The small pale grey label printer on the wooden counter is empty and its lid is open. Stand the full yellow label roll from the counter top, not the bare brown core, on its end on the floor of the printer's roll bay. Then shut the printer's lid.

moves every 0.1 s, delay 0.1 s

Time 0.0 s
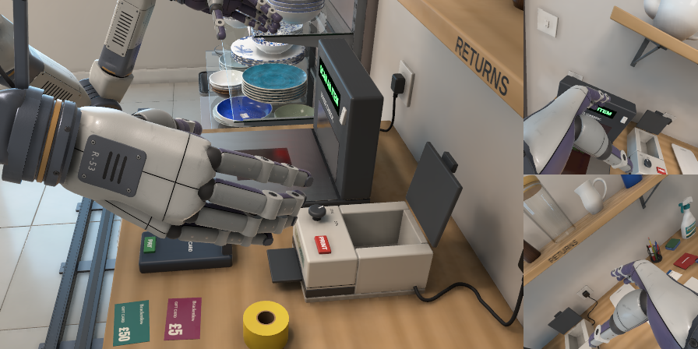C533 R497558346557543570576506435096t515488623i521606624m504606625r487607622l472604602e422600283 L497581496550548428417505445096t515512623i521394624m504394625r487393622l472396602e413634519

hold
Lm500502500
Li498500500m500519499r500511501l500502501
Li496500500m500544485r500542494l502524507
Li495500500m501554462r502563467l506554496
Lm502539457r503549448l507560467
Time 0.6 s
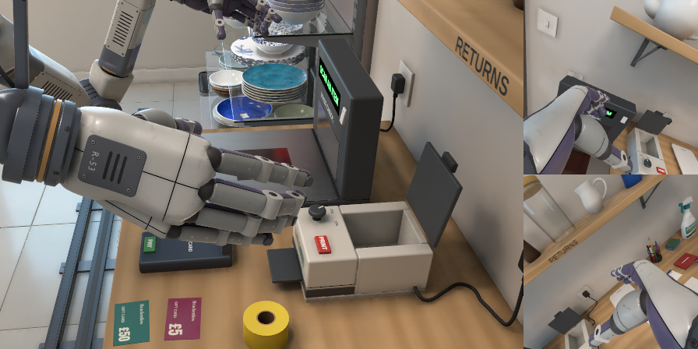C533 R497558346557543570576506435096t515488623i521606624m504606625r487607622l472604602e422600283 L497581496550548428417505445085t515512623i518395624m504430616r487426619l473413608e413634519

Li498500500m501515471l505536455
Ll501509467
Lm501501494r500500496l500499486
Lt500499500i500501500m501500496r500499495l500499495
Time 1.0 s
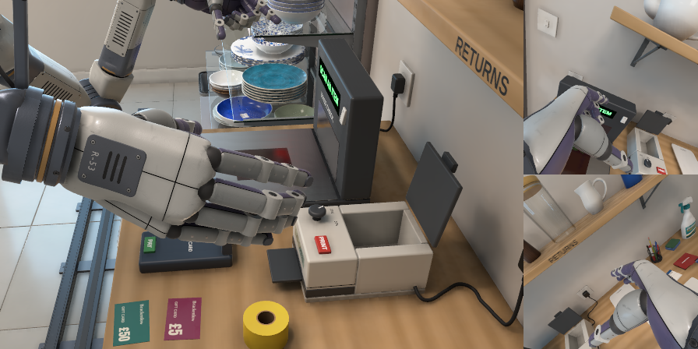C533 R497558346557543570576506435096t515488623i521606624m504606625r487607622l472604602e422600283 L497581496550548428417505445072t515512623i515395624m506456578r490461570l479462564e413634519

L505503493503502499500t500489501i500510501l500499497
L513508481507505498500t500487503i500512503m500500498
L520514469511507497500t500493501i500506501m500500499
L524517461513509496500t500490501i500510501m500500499r500500499l501500499
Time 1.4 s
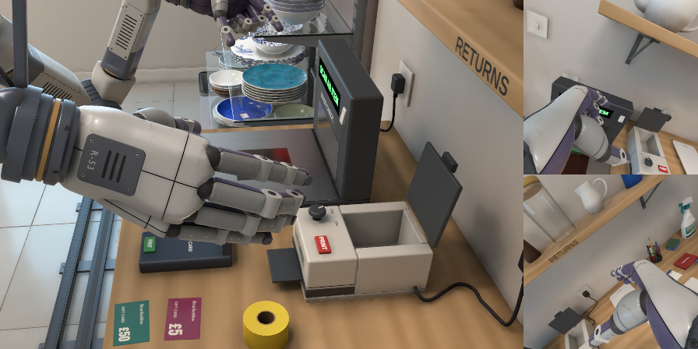C533 R497558346557543570576506435096t515488623i521606624m504606625r487607622l472604602e422600283 L500584491548552429414510450056t515502625i515405626m506456574r490460566l478461560e414634518

L523519456514510496500t500482501i500519501m500500497r500500497l501500497
L520520453515509496500t500499500i500502500m500501500r500499500l501500500
L516521452514509496500t500509499i500490499m500500501r500500501l500500501
L512521451513509496500
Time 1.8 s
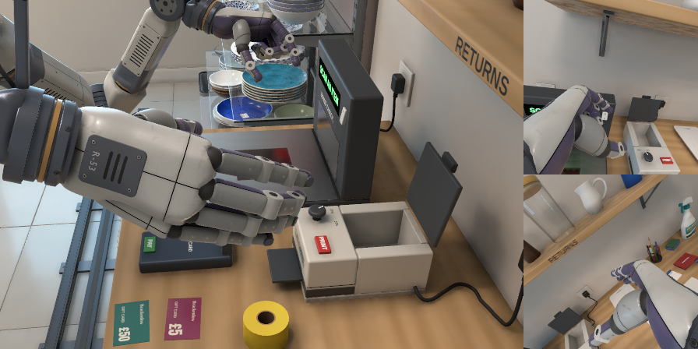C533 R497558346557543570576506435096t515488623i521606624m504606625r487607622l472604602e422599283 L509592472541564435409524466042t515493626i515415627m506457573r490460565l479461559e419634514

L509521450513509496500t500506499i500494499
L506521450513509496500
L503522450513509496500
L500522449513508496500
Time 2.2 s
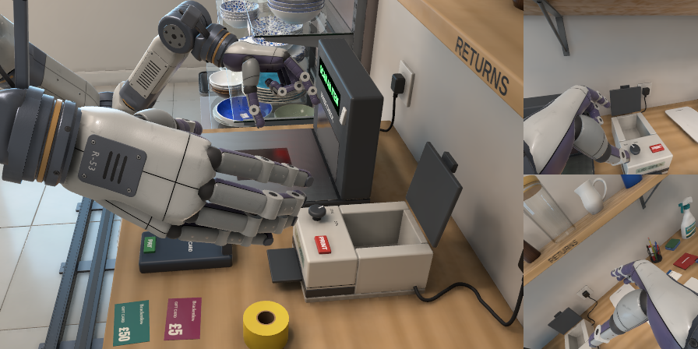C533 R497558346557543570576506435096t515488623i521606624m504606625r487607622l472604602e422599283 L513602451537574444407534484056t515501625i515405626m506456574r490460566l479461559e424636507

L496522449513508496500
L493521450513509496500
L491521450513510496500
L488522451514509496500
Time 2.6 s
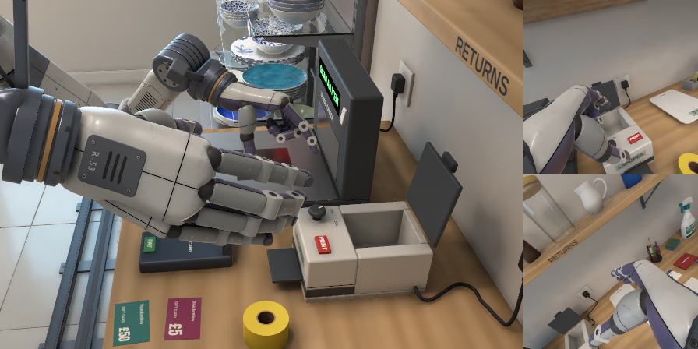C533 R497558346557543570576506435096t515488623i521606624m504606625r487607622l472604602e422599283 L511612429535582455409541504056t515502625i515405626m506456574r490460566l479461559e428637498

L484522453514509496500
L481521455515510496500
L479519459515510497500e512494491
L477519463515510497500e515489496
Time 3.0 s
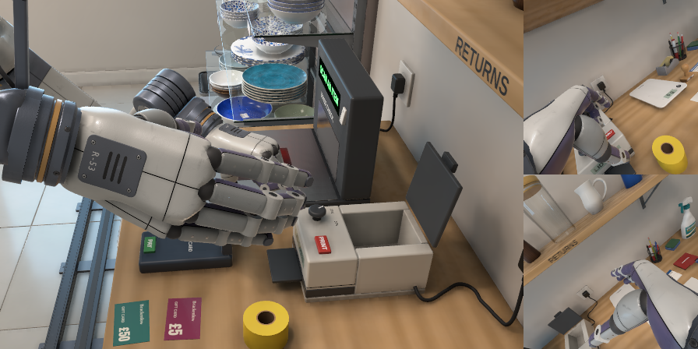C533 R497558346557543570576506435096t515488623i521606624m504606625r487607622l472604602e422599283 L503621409535588468413543526056t515502625i515405626m506456574r490460566l479461559e430639490

L482524469514509501500e513492492
L490532473514508506500
L502537479513505511500
L511538485510502514500
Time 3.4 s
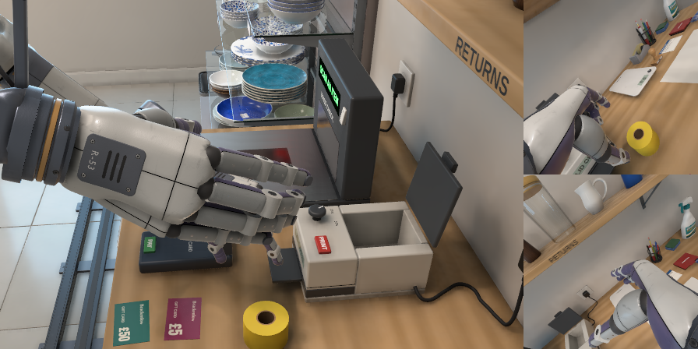C533 R497558346557543570576506435096t515488623i521606624m504606625r487607622l472604602e422600283 L497633397528595484416532545056t515502625i515405626m506456574r490460566l479461559e436635485

L513533491507501514500
L510526494506500511500
L506515497503500506500
L503505499501500502500
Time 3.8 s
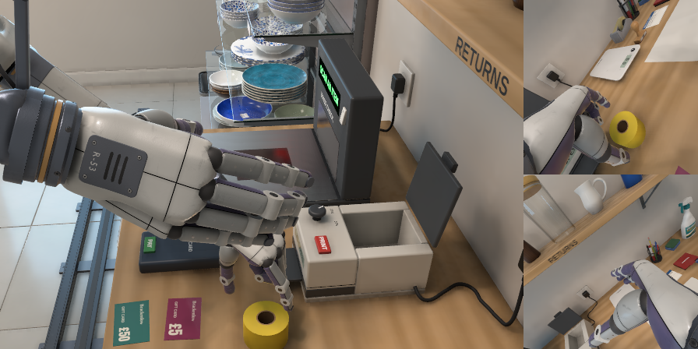C533 R497558346557543570576506435096t515488623i521606624m504606625r487607622l472604602e422599283 L501647394510599495413511548056t515502625i515405626m506456574r490460566l479461559e440633478

hold
hold
L500502500500500501500
L504508498502500504500
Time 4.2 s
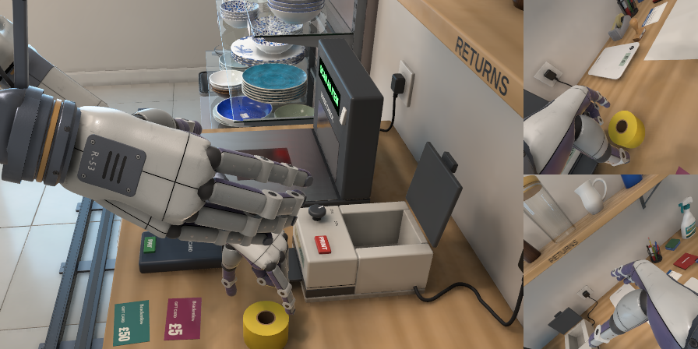C533 R497558346557543570576506435096t515488623i521606624m504606625r487607622l472604602e422600283 L501647394509599495413511548056t515502625i515405626m506456574r490460566l479461559e441633477

L507514496504500507500
L506517496504500506500
L504518497502500504500
L502516499501500502500
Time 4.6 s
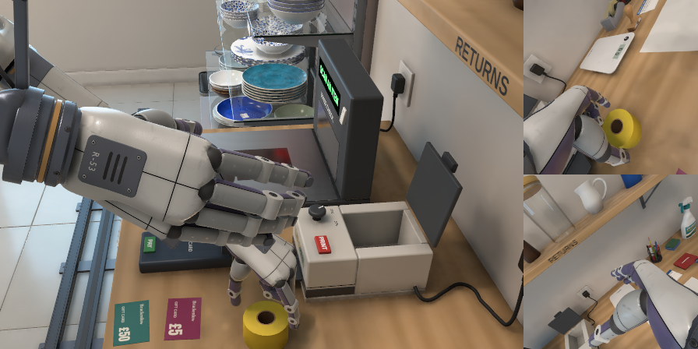C533 R497558346557543570576506435096t515488623i521606624m504606625r487607622l472604602e422600283 L503653392501600500412501548056t515502625i515405626m506456574r490460566l479461559e442631473

L501513500
L500508501
hold
L500500500
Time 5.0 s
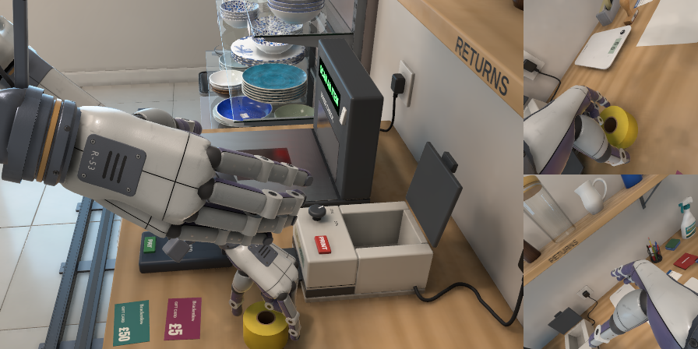C533 R497558346557543570576506435096t515488623i521606624m504606625r487607622l472604602e422600283 L504658393500600500412500548056t515502625i515405626m506456574r490460566l479461559e441632473

hold
Lt500495500i500505500
Lt500489500i500511500
Lt500490500i500511500
Lt500490500i500510500
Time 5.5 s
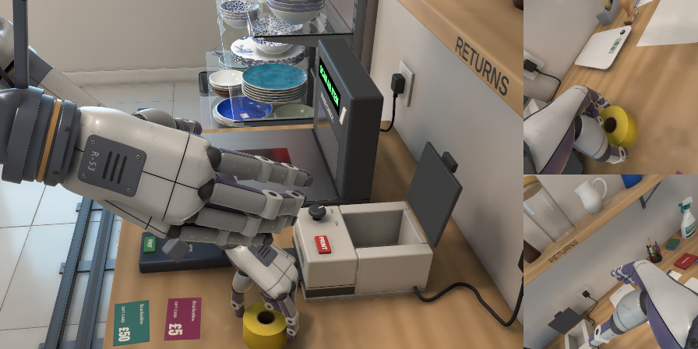C533 R497558346557543570576506435096t515488623i521606624m504606625r487607622l472604602e422600283 L504658392500600500412500548044t515494625i515413626m506456574r490460566l479461559e441632473

Lt500499500i500502500
Lt500492500i500508500m500500498r500499498l500500498
Lt500485499i501515499m500500497r500500497
Li501516499m500500497r500500497l501500497
L500498500t501482498i502518498m500500497r500500497
L502486501m500500497r500500497l501499498
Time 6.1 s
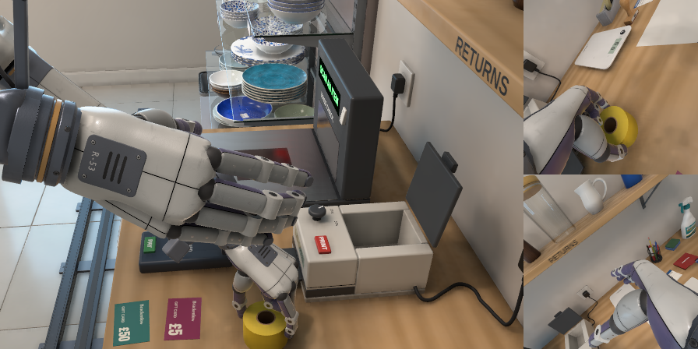C533 R497558346557543570576506435096t515488623i521606624m504606625r487607622l472604602e422600283 L504658392500600500412500548042t515492625i515415626m506456571r490460563l479461557e441632473

L504472503m500500497r500500497l500500498
L505460504m500500497r500500497l500500498e516482501
L506452505
L511450509m500500497r500499497l500499498
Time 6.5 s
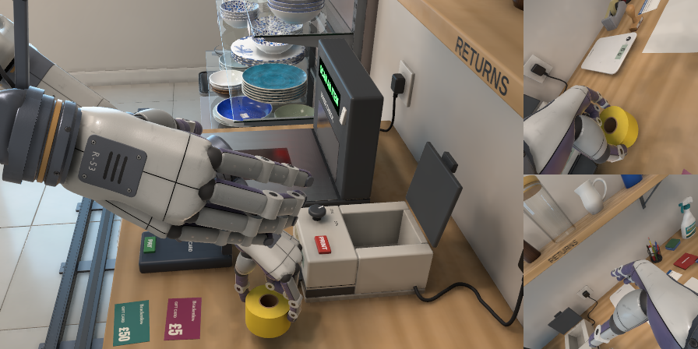C533 R497558346557543570576506435096t515488623i521606624m504606625r487607622l472604602e422600283 L505648393500600500412500548041t515492624i516416625m506456567r490460560l479460554e445628473

L515453512
L523462518m500500497l500499498
L530470523t502482499m500499498r499499499
L536481529
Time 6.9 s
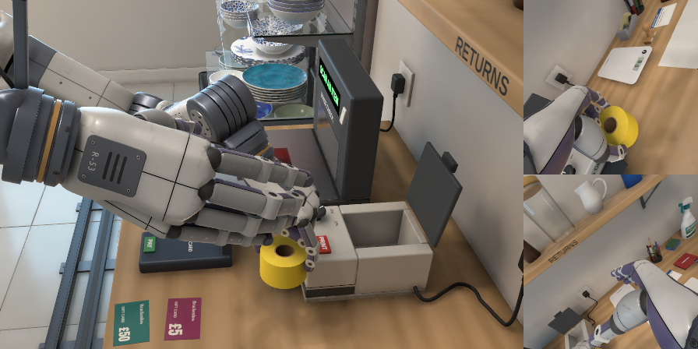C533 R497558346557543570576506435096t515488623i521606624m504606625r487607622l472604602e422600283 L512628399500600500412500548041t515492624i516416625m506456564r491459557l479459552e452618473

L539490531
L541495532i500517499r500498499l500499499
L540496531
L539498532
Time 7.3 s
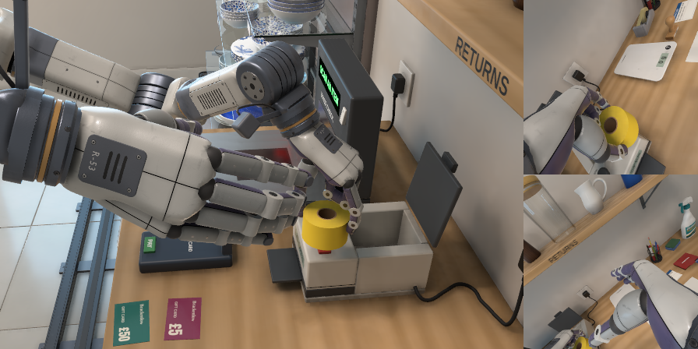C533 R497558346557543570576506435096t515488623i521606624m504606625r487607622l472604602e422600283 L528623411499600500412499548042t515492624i516416625m506455563r490458556l478459551e456611477

L538501531
L535506528
L531512524
L523513518
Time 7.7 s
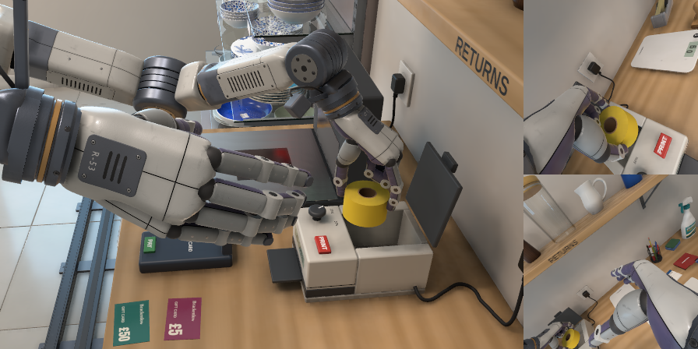C533 R497558346557543570576506435096t515488623i521606624m504606625r487607622l472604602e422600283 L544623424499600500412499548042t516492624i515415626m506455563r490457556l478458550e459604478

L514511511
L506506505
hold
hold
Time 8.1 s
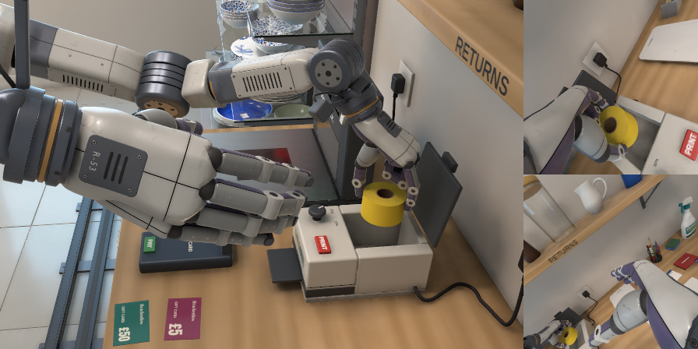C533 R497558346557543570576506435096t515488623i521606624m504606625r487607622l472604602e422600283 L551628430500600500412500548042t516492624i514415626m506455563r490457556l478458550e460602478

hold
L501510499t500482499
L502520499
L501528499500501500500
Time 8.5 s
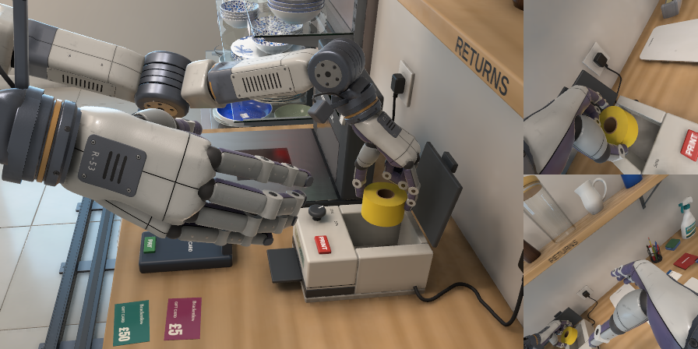C533 R497558346557543570576506435096t515488623i521606624m504606625r487607622l472604602e422600283 L551629430500600500412500548042t516492624i514415626m506455563r490457556l478458550e460602477

L500530500
L499533500
L500532500
L500530499
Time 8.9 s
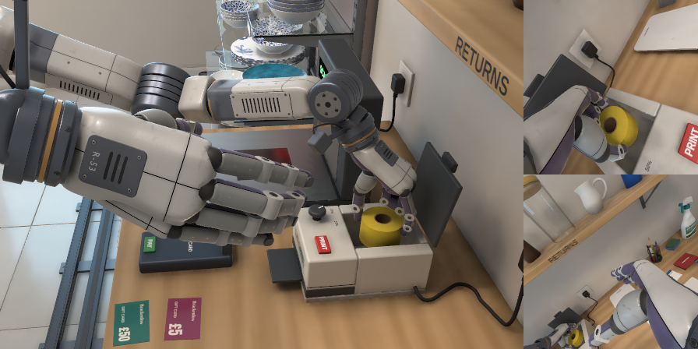C533 R497558346557543570576506435096t515488623i521606624m504606625r487607622l472604602e422600283 L552642430500600500413500549042t515492625i514415626m506455563r490457556l478458550e458608476

L500525500
L500518500
L500512501
L500506500
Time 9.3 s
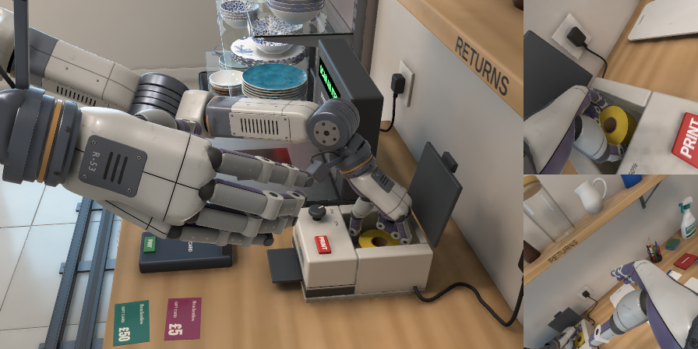C533 R497558346557543570576506435096t515488623i521606624m504606625r487607622l472604602e422600283 L552654429500600500413500549042t515492625i514415626m506455563r490457556l478458550e456611475

hold
hold
hold
Lt500487499i502514499
Lt500496500i501505500
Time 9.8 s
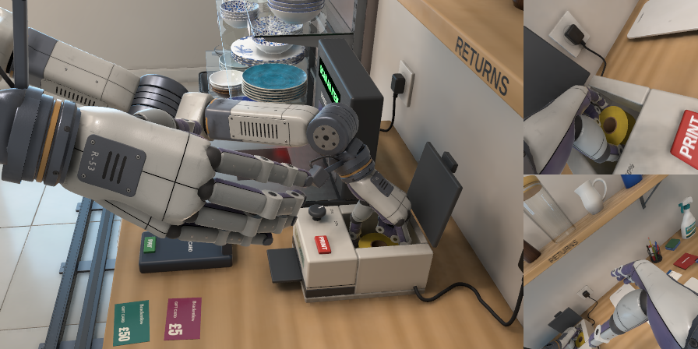C533 R497558346557543570576506435096t515488623i521606624m504606625r487607622l472604602e422600283 L552655429500600500413500549042t515492625i514415625m506455563r490457556l478458550e456612474

Lt500501500i500499500
Lt500503500i499497500
Lt500505500i499495500
Lt500505500i500495500m500501505r500502504l500502504
Lm500501506l500501503
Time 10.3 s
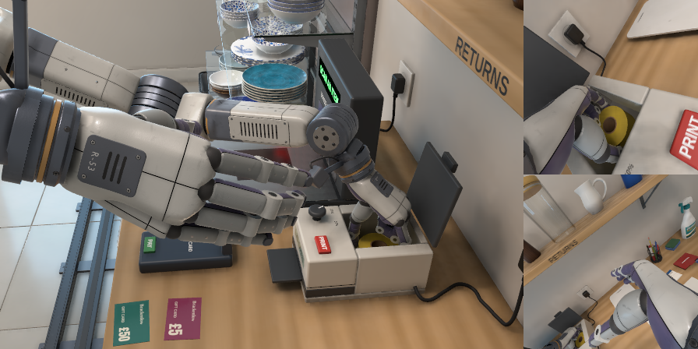C533 R497558346557543570576506435096t515488623i521606624m504606625r487607622l472604602e422600283 L552655429500600500413500549047t514495624i514411626m506455563r490457556l478458550e456612474

Lt501501500m500500506r500502507l501502505
L500497500m500500506r500500504l501501503
L500487500m500500505r500500504
L500474500l500500502
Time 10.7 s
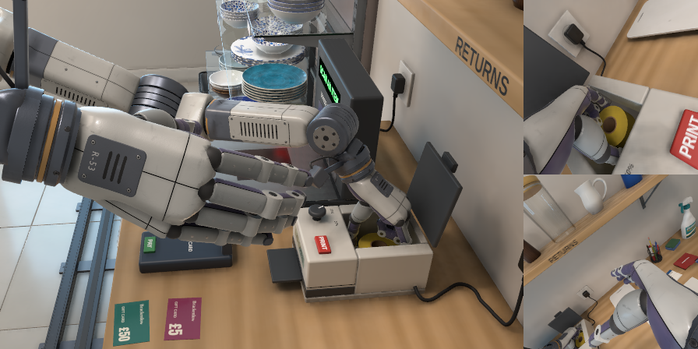C533 R497558346557543570576506435096t515488623i521606624m504606625r487607622l472604602e422600283 L552655429500600500413500549051t515498625i514408625m506456571r490459562l479461556e456612474

L500464500r500500502e506486508
L500459501500499500500m500500501r500500502l500500502
L500458501499497498500
L501459500498494496500r500501501l501500501
